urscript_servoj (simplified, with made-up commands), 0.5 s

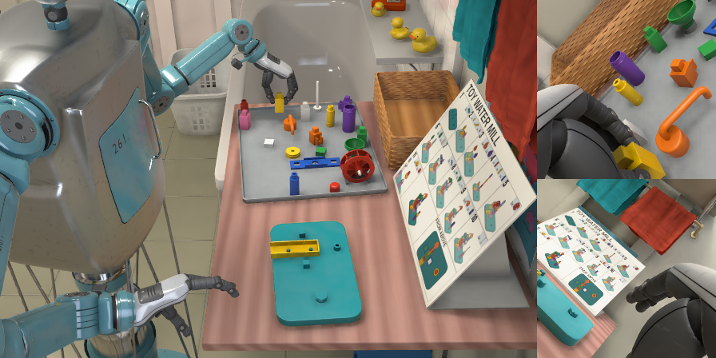R joints 46 74 -118 131 -79 -59 124, 310 -205 99, 60 30 -74, 66 34 67, 96, tips 15 -12 123, 21 106 124, 4 106 125. L joints -6 26 53 101 45 -82 -31, 308 587 80, 0 1 -100, -99 -16 0, 19, tips 15 -29 124, 20 -63 125, 5 -64 125. Torso joints 396. Base. Camera 578 -925 930, -16 79 -59, 98 18 -4
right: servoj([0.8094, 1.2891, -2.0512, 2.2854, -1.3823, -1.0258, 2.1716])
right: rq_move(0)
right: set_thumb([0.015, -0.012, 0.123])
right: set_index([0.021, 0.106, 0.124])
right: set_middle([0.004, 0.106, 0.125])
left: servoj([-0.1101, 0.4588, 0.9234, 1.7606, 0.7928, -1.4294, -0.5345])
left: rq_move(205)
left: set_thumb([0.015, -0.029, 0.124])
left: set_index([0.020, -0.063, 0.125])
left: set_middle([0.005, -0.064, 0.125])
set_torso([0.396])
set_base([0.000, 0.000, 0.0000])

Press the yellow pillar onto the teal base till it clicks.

right: servoj([0.8083, 1.2863, -2.0515, 2.2814, -1.3829, -1.0266, 2.1735])
left: servoj([-0.1966, 0.3462, 0.7796, 2.1449, 0.9173, -1.6066, -0.5814])
left: rq_move(244)
left: set_thumb([0.018, -0.056, 0.114])
left: set_index([0.020, -0.045, 0.118])
left: set_middle([0.005, -0.056, 0.122])
set_torso([0.397])
